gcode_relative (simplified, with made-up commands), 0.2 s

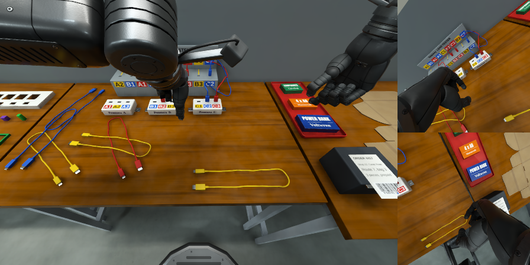R 472 -251 213, -29 64 -71, 31 -64 -70, 15, tips 17 26 107, 17 68 108, 7 43 74, -10 40 66, -21 39 59. L 481 42 180, 0 0 -100, -100 -3 0, 11, tips 15 -28 124, 15 -65 125, 6 -44 74, -10 -40 66, -21 -39 59. Base. Head 0 36. Camera 201 -1 424, 65 0 -76, 0 -100 0

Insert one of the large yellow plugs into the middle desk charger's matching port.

T1 G91 G1 X0.6 Y0.0 Z-0.3 A0.0 B0.0 C0.0 S14.9
T2 G91 G1 X0.6 Y0.0 Z-0.3 A0.0 B0.0 C0.0 S11.2
M100 (base) -51.8 -19.0 0.0
